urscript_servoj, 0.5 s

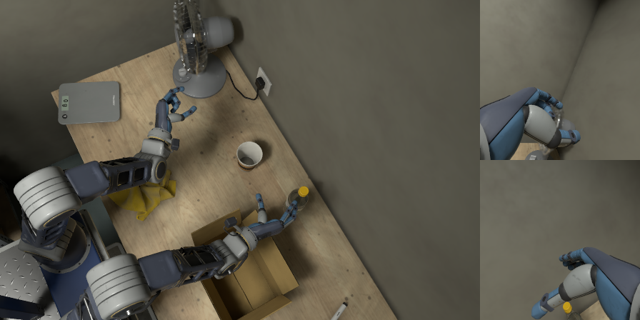R joints -5 17 -8 127 -16 -50 89, 765 -83 1327, 68 71 -20, 73 -67 12, 81, tips 13 -8 104, 18 87 105, 3 87 105, -11 88 102. L joints -44 11 -49 136 48 -60 51, 680 271 1368, 97 16 -16, 11 -95 -29, 30, tips 12 -10 104, 13 -69 105, 5 -37 63, -9 -34 55. Torso joints 700. Camera 422 -279 2505, 25 27 -93, 87 -48 9
servoj([-0.0861, 0.2900, -0.1349, 2.2159, -0.2711, -0.8705, 1.5546]) # right
rq_move(0) # right
set_thumb([0.013, -0.008, 0.104]) # right
set_index([0.018, 0.087, 0.105]) # right
set_middle([0.003, 0.087, 0.105]) # right
set_ring([-0.011, 0.088, 0.102]) # right
servoj([-0.7610, 0.1978, -0.8542, 2.3689, 0.8319, -1.0469, 0.8935]) # left
rq_move(159) # left
set_thumb([0.012, -0.010, 0.104]) # left
set_index([0.013, -0.069, 0.105]) # left
set_middle([0.005, -0.037, 0.063]) # left
set_ring([-0.009, -0.034, 0.055]) # left
set_torso([0.700])

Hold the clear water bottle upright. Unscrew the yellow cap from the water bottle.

servoj([-0.0764, 0.4367, -0.1085, 1.9735, -0.4296, -0.6019, 1.5685]) # right
set_thumb([0.013, -0.009, 0.105]) # right
servoj([-0.6647, 0.3165, -0.7366, 2.2038, 0.5678, -0.7109, 0.9889]) # left
rq_move(147) # left
set_thumb([0.012, -0.007, 0.104]) # left
set_index([0.013, -0.071, 0.105]) # left
